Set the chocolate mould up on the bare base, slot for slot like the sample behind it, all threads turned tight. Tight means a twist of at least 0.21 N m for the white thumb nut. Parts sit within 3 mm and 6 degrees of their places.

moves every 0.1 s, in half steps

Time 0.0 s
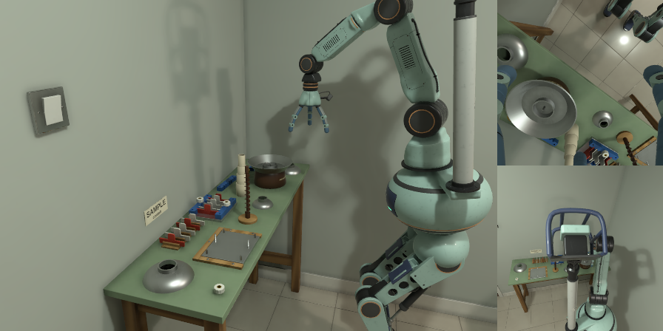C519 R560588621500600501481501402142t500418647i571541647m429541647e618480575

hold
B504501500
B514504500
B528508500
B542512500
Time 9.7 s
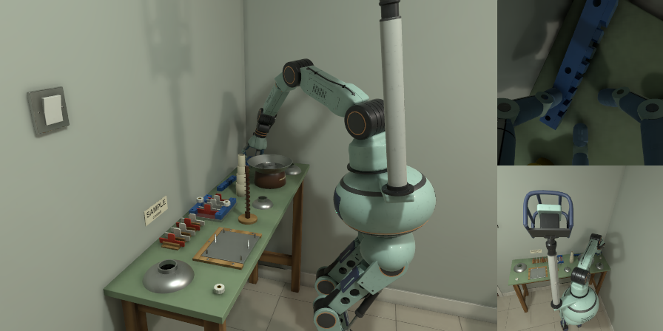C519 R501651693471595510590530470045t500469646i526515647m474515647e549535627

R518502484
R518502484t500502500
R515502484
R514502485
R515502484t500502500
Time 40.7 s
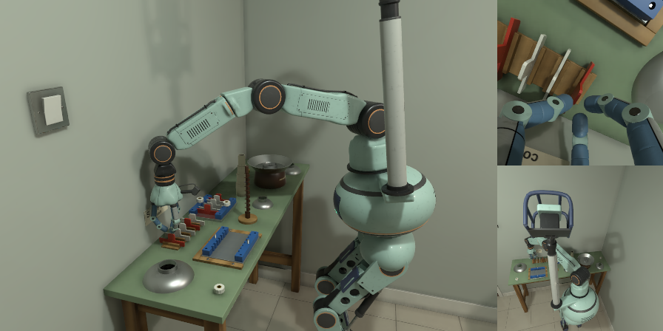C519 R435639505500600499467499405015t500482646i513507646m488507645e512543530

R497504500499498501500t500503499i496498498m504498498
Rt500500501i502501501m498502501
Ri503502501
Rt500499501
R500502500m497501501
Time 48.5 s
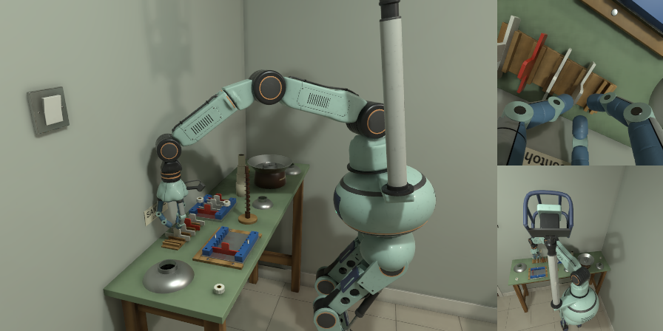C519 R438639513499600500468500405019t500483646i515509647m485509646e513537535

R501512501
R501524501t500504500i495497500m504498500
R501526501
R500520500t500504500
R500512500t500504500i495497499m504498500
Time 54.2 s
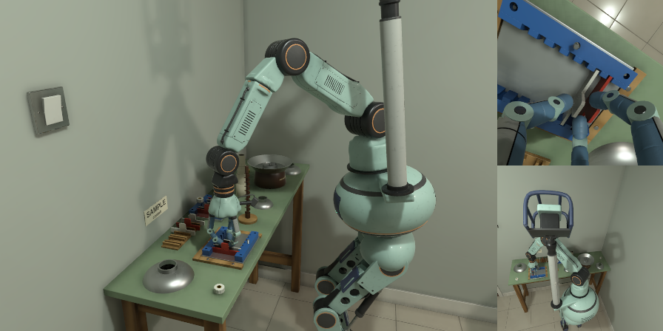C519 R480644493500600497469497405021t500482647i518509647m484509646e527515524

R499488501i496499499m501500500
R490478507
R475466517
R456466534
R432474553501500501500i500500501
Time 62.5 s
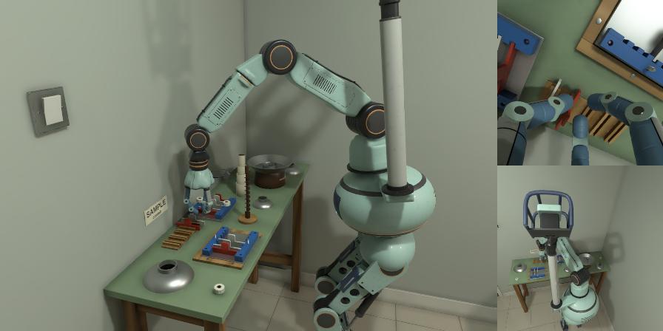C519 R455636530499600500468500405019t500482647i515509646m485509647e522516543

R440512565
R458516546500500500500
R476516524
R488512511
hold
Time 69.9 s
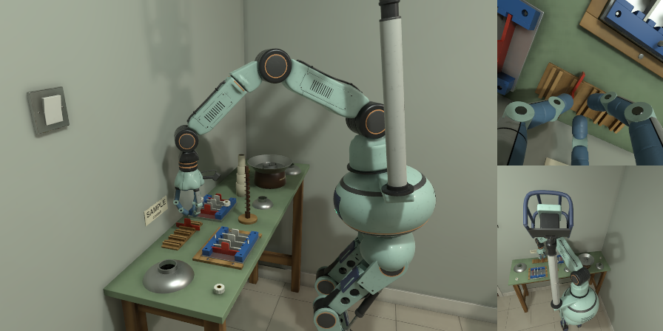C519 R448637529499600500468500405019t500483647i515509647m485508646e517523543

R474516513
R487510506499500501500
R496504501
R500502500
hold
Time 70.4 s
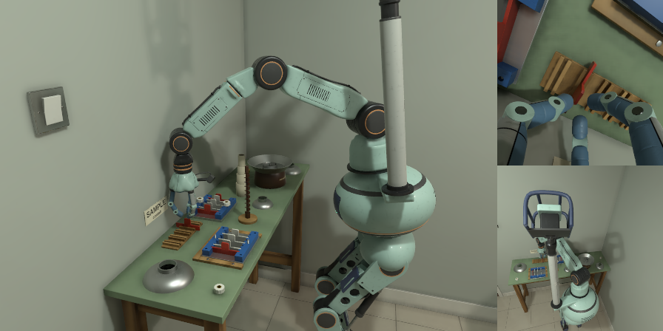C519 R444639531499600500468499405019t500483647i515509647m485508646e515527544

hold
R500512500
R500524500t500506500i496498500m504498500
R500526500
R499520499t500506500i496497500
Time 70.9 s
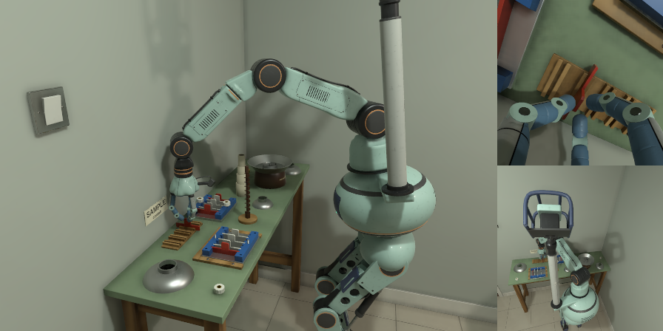C519 R444643531499600500468499405013t500487647i513508647m487507646e514529543

R500512500t500506500i495497500m504498500
Rt500506500i495497500
Rt500502499i499499499m500499500
R501502499t500504497i495496496m504497497
R501500499t500507495i492494494m508494494
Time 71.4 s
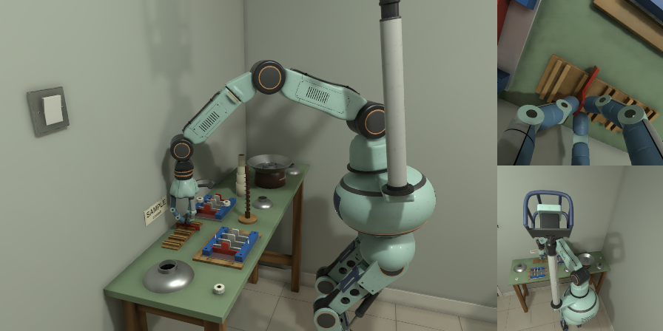C519 R444644531498600500468499405007t500490647i510507647m489507647e514530543

R501492499t500509495i490493494m510493494
R503482497t500509495i492493495m508494495
R516470494t500509495i494493496m506494496
R533460486m505494497
R562462474i495493497
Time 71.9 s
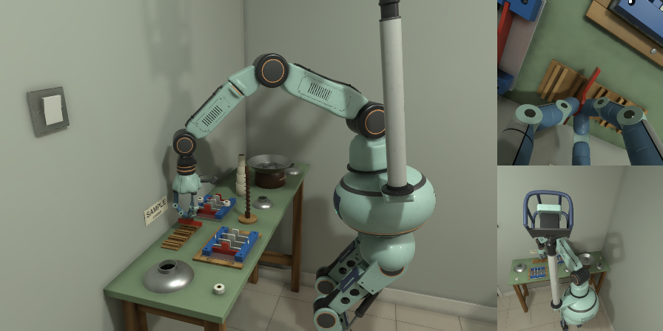C519 R448639529498600500468499405002t500490646i507506645m493506644e517524543

R588468464
R604478458
R610486455i496493496m504493497
R606496456
R594502461
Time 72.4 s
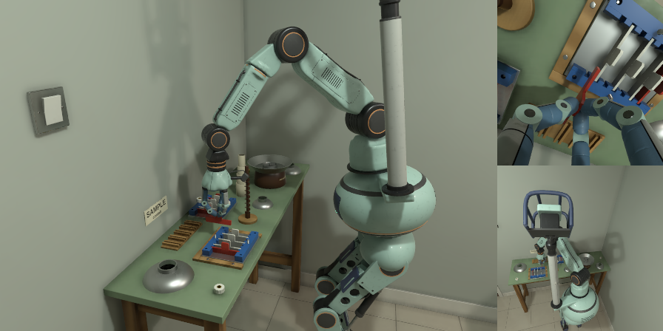C519 R474633518498600500468499405002t500490646i507505645m493505645e530506538

R574512472500500497500i493495495m507495495
R551518482
R528518489
R509512495
R501508499
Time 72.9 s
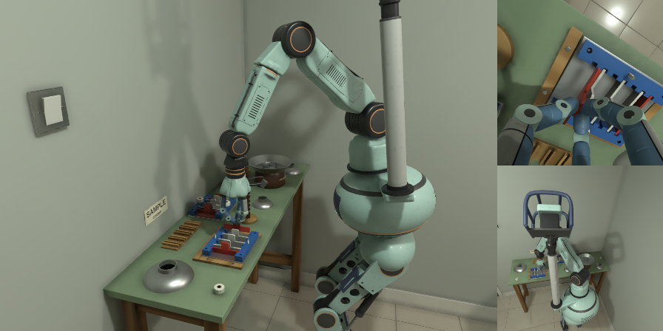C519 R487637513499600500468499405002t500490646i506506645m493505644e533504535

hold
hold
hold
R500500500506500497500
R500502500514498495500
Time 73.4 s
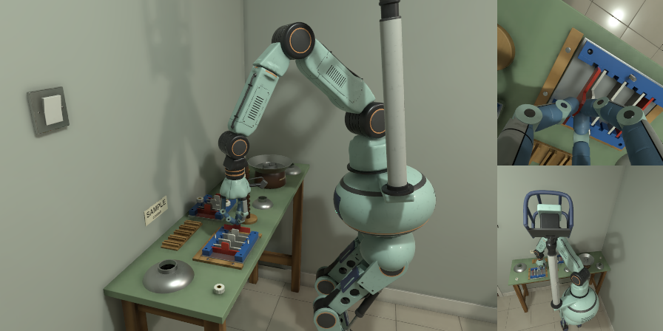C519 R487638513500600503468503405002t500490646i506506645m493505644e532504534

R499506499514498495500
R499506499
R499506501
R501508501
R500510500
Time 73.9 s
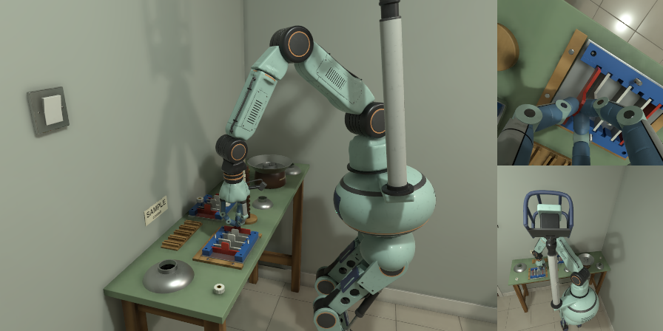C519 R487640513502600508469508405002t500490646i506506645m493505644e531507532

R500512500
R499512501499500501500
R500510503496500501500
R503508503494500503500
R501510501494500503500
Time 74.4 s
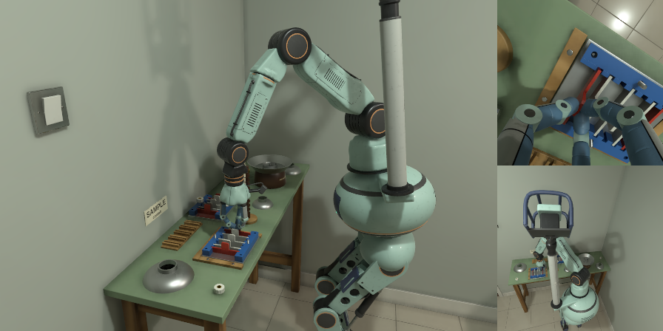C519 R487642513500600504469504405002t500490646i506506645m493505644e530508533

R500510500496500501500
R500508500
R500504500t500505498i497497498m503497498
Rt500501500i499500500m501500500
R500502500t500498500i502501500m498501500
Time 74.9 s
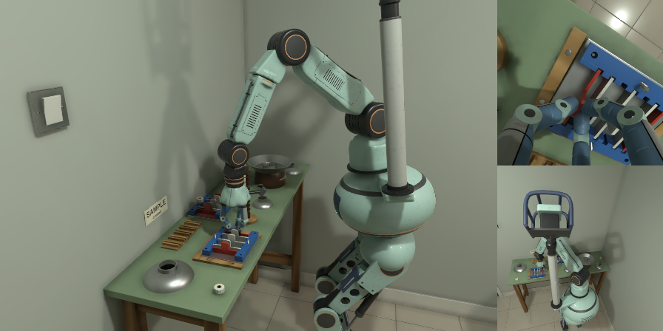C519 R487644513500600503469503405003t500489647i507506645m493506645e529509533

Rt500496500i504502500m496502500
Rt500495499i504502500m496502500
Ri504502500
Rt500498500m497502501
Ri503502500m498502500
Ri502502501m498502500
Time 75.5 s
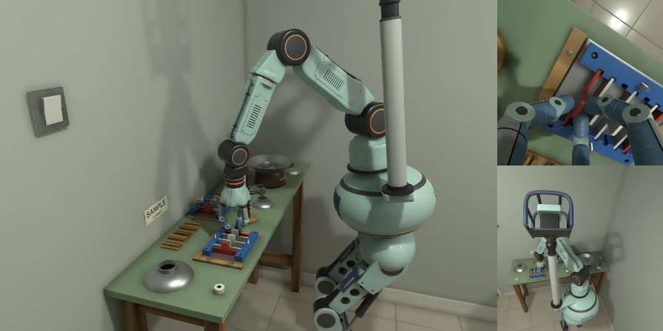C519 R487644513500600503469503405012t500484646i511507644m489508645e529509533

Ri502502501m498502500
hold
Ri501502501
hold
R500496500
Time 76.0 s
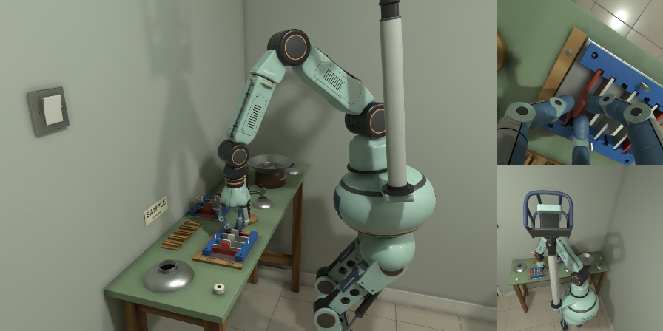C519 R487644513500600503469503405015t500484647i512508645m487508644e529509533

R501488499m500501501
R499478490500496500500t500490500i510507501m490507502
R495466480500492500500i511506501m490505502
R492466459500482500500i509504501m490505502
R491476433499470501500i504500501m496501501
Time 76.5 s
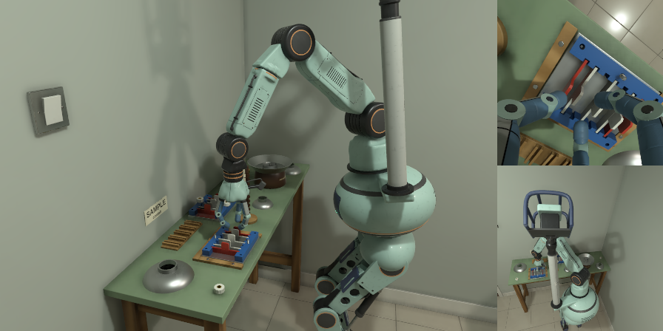C519 R486637506499600503478503402036t500474647i522514646m478514647e532506532

R485490409497460500500
R483500391497452500500i500499500
R482506384497448500500
R483506381497446500500
R484508383497446500500
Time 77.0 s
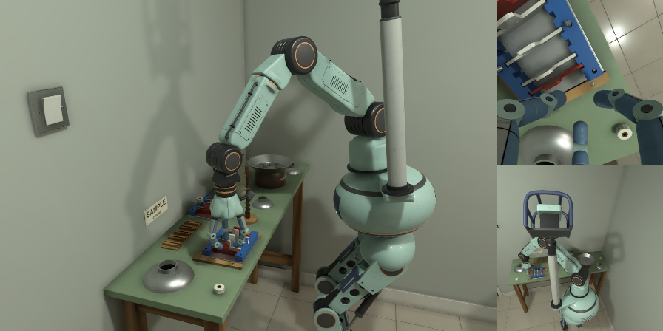C519 R481637476499600501525501403036t500474647i522513647m477514647e531514517

R484510386497448500500
R483514394497454500500
R487518407497460500500
R490522429497468500500
R492524449496476501500
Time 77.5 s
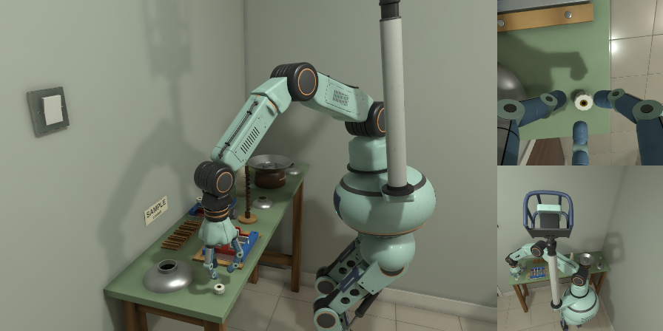C519 R478642451500600500559500420036t500474647i522513647m477514647e530530503

R493522468499486501500
R498516486499494501500
R499510496
hold
R500500500500500500500
hold
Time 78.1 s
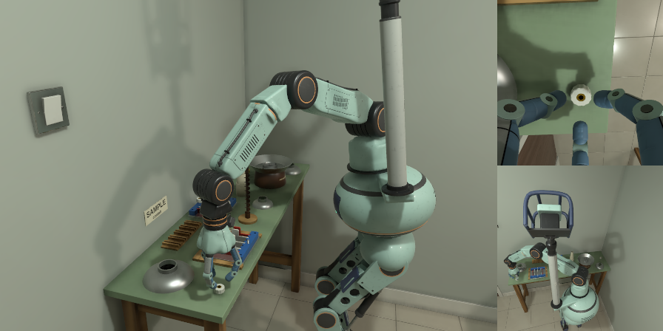C519 R477644448499600499563500422036t500474647i522513647m477514647e530535500

hold
R500510500
R500520497501500501500
R500530497
R500532497501500501500t500505500i496498500m505497500
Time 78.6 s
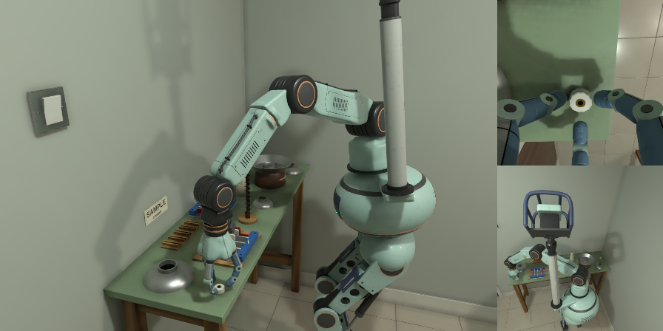C519 R477649448499600500563501422036t500474647i522513647m477513647e529537499

R501526499
R501516499t500505500i496498500
Rt500505500i496497500m505497500
Rt500501500i500499500m505497500
Rm505497500
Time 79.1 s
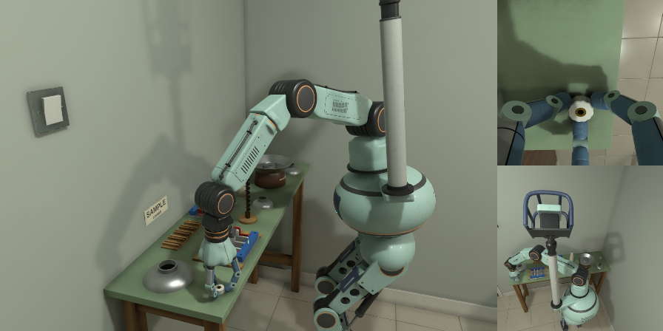C519 R477652448498600500563501422025t500479647i519511647m483510648e529540498

Rt500504498i494497497m505497497
Rt500509496i489495495m508495495
R500492503500498500500t500510496i488494495m508495495
R503480506500494500500
R509468519500484500500t500508497i490494496
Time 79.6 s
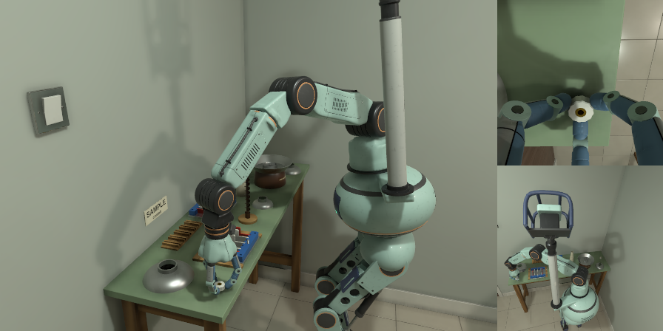C519 R478649449498600500566501425023t500481646i517510646m484510647e529538499

R515462535500472500500
R524466559500452500500
R532472581501434499500
R540478596501420499500i490493495m509494495
R544482603500414500500t500509496i488493494m510493494
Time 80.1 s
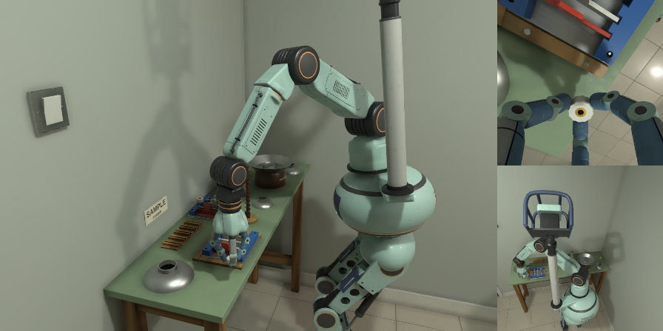C519 R486642469498600499596502472023t500481646i518510646m484509646e532520509

R544486603499414499500t500510495i487492493m512492493
R540488596500420497500t500511495i486492493
R535490581501430499500
R530492567501442499500
R523494552501454499500
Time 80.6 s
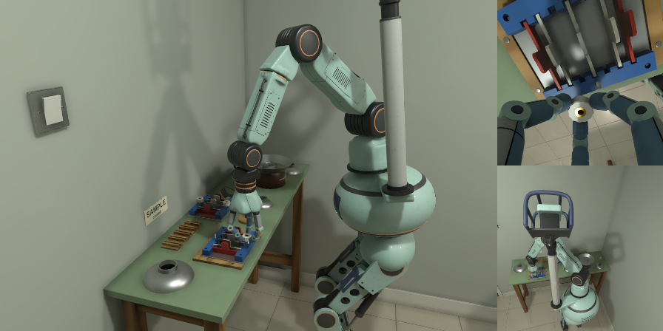C519 R496639491499600498593501537022t500481646i517510646m485509646e535506523

R515496538500466500500
R509498525500480500500t500507497i491494495m507495496
R505498512500490500500
R504500504501496499500
R501500501t500508497i491494496
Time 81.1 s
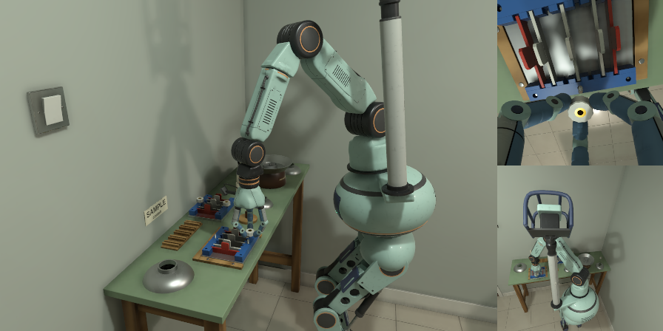C519 R498639496500600498587501549023t500480646i517510646m484509646e536504526

hold
hold
hold
R497504503501500504500
R493506504503500506500
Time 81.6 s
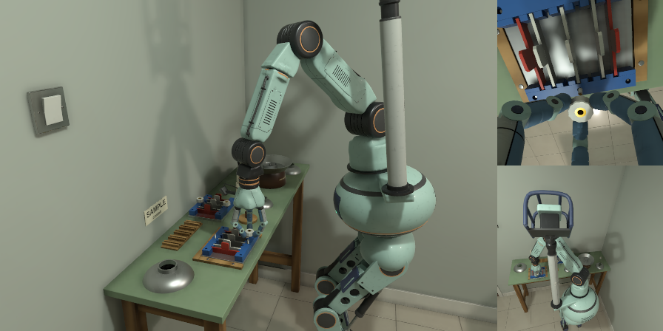C519 R497639496498600499587502549023t500480646i518510646m484509646e536504526

R493508504503500506500
R496508501
R499510501
R500510500
R500510500
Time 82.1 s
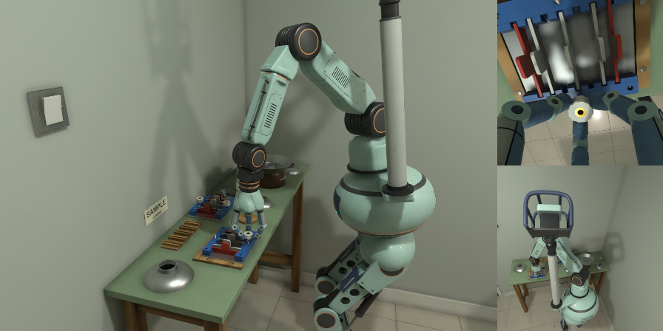C519 R496642497496600500587503549023t500480646i518510646m484509646e535505525

R500508500
R500508500
R500508500
R500510500
R500510500
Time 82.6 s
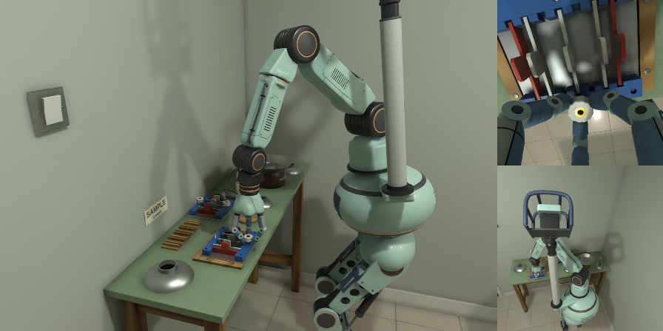C519 R496644497496600500587503549023t500480646i518510646m484509646e534507524

R500508500
R500504500i490494495m508494496
R500502500
Rt501510496i488493494m509493496
hold
Rt501511495i487492494m511493495
R500502500500510500500t501511495i486492493m511492494
R500502500500552500500t501511495
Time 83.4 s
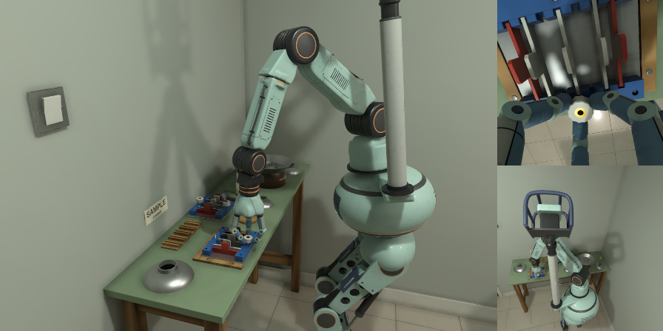C519 R496645497496600500588503547022t500481646i517510646m484509646e533508524

R500502500499594499500t501511495
R499502501499612499500t501511495
R499500501499614499500
R500500500499616499500
R499500501500614497500
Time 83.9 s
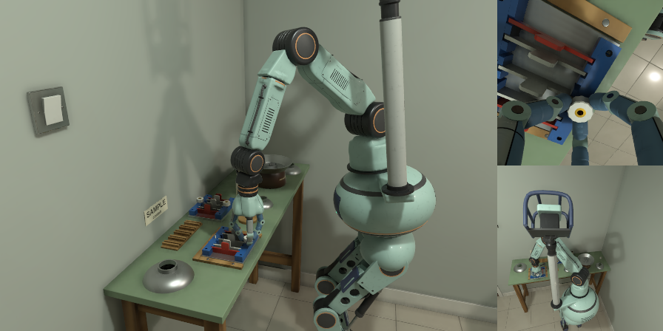C519 R496645497498600501588502452022t500481646i517510646m484509646e533508524

R500500503500614497500
R501500501500616500500
R501500501500614500500
R500500500500616500500
R500500500501614499500
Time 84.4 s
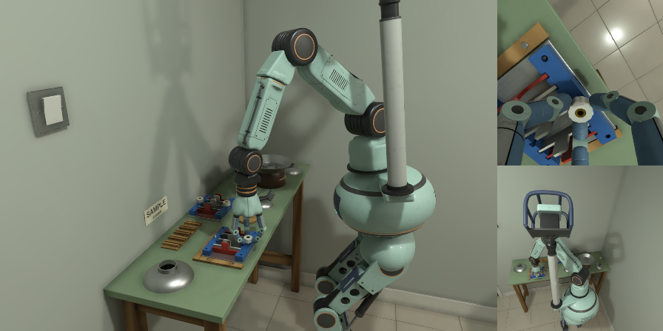C519 R496645497500600501500501400022t500481646i517510646m484509646e532508524

R500500500501614499500
R500500500500616500500
R501498499501616501500
R501498499501614501500
R500498500500612500500
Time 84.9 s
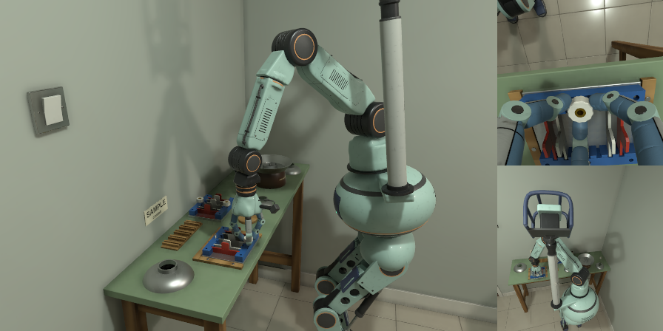C519 R496645497501600500412501452022t500481646i517510646m484509646e532509524

R500498500500616500500
R500498500500616500500
R500498500500616500500
R500498500500614500500
R500498500500616500500
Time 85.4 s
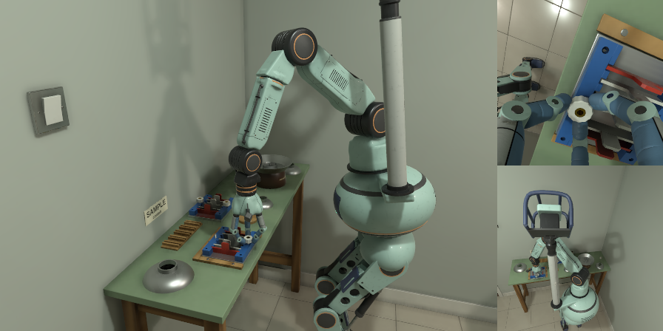C519 R496645497501600499416501555022t500481646i517510646m484509646e532508525

R500498500503614500500
R500498500503616500500
R499498499500614500500
R499496501500612500500
R499496501501608501500t501508497i491494496m508495496
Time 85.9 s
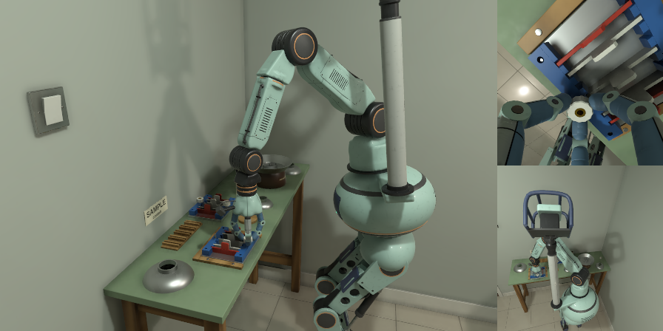C519 R496645497500600499508501600022t500481646i517510646m484509646e533508525

R500498500501590501500t500502499i497498499m502498499
R501498499500564500500t500499500i501501500m499501500
R500498500500534500500t500497500i502502500m497501500
hold
hold
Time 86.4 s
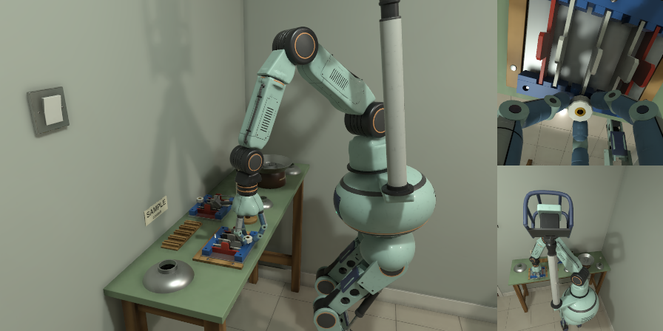C519 R496644497499600499555501584028t500478646i519511646m481511646e533508525

Rt500499500m498501500
R500498500500490500500t500499500i501500500
R500496500500448500500t500499500
R500496500500406500500m499501500
R500498500500390500500
